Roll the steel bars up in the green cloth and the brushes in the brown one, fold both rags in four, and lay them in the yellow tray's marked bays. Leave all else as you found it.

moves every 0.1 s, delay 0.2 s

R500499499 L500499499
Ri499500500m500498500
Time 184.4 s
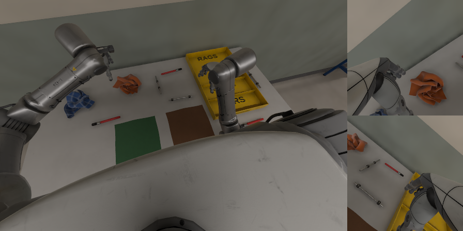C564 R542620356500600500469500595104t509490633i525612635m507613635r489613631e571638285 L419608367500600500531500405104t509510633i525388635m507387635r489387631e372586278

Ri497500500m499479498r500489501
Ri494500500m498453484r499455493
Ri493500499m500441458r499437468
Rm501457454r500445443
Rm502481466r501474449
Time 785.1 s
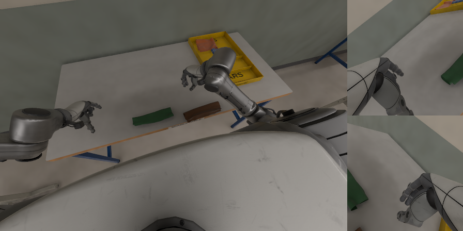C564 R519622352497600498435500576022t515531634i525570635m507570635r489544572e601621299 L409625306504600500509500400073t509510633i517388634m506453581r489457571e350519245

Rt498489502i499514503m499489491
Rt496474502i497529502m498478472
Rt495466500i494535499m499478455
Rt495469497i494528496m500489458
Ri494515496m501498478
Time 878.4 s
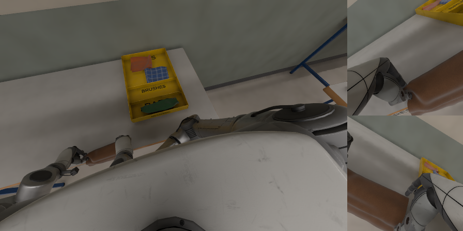C564 R437657280484598509471487595050t511505634i516596636m506548580r489543571e525630297 L384662267507600503542500409000t517460635i518446635m507452568r489453560e346545211

R509500506499499499500 Lt507454475
R509500505498499499500e506498508 Lt507454475
R509500505498499498500 Lt507454475
R509500505498499498500 Lt507454475
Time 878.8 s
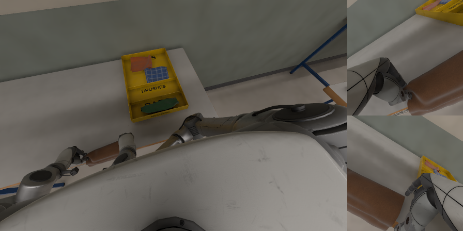C564 R440657283485599506469490595050t511505634i516596636m506548580r489543571e528630300 L384662267507600503542500409000t517459635i518446635m507452568r489453560e346545211

R508500505 Lt507454475
R507500504499499499500 Lt507454475
R505500502 Lt507454475
Lt507454475
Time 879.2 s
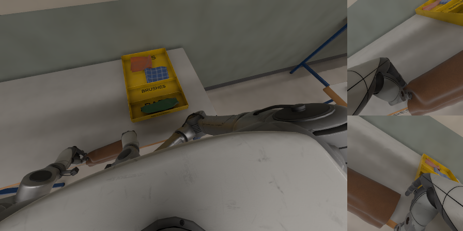C564 R443657285487599504468492594050t511505634i516596636m506548580r489543571e531630302 L384662267507600503542500409000t517459635i518446635m507452568r489453560e346545211

Lt507454475
R501499500 Lt507454475
Lt507454475
Rt500497500i500504500 Lt507454475
R500500500499501500500t499495500i500506500 Lt507454475
R498501500499501499500 Lt507454475
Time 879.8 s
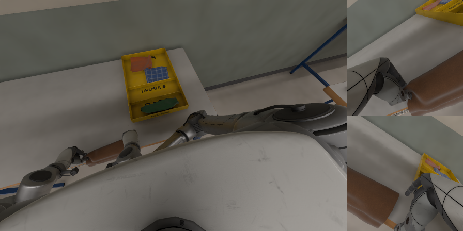C564 R444657285488599504467493594051t511505634i516597636m506548580r489543571e532630303 L384662267507600503542500409000t517459635i518446635m507452568r489453560e346545211

R496503500499501498500 Lt507454475
R495503501498502498500 Lt507454475
R494504501498502498500 Lt507454475
R494504500498501498500 Lt507454475
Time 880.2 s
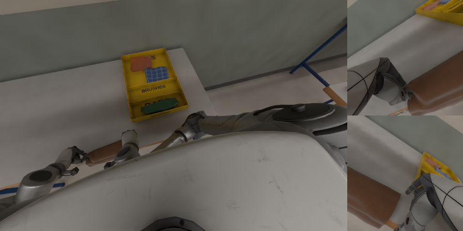C564 R442659285490600501469496595058t510500634i516602636m506548580r489543571e530630301 L384662267507600503542500409000t517459635i518446635m507452568r489453560e346545211

R493503499499501499500 Lt507454475
R493502499499501499500e490497499 Lt507454475
R492502498e490495502 Lt507454475
R492501498499500500500e489494505 Lt507454475
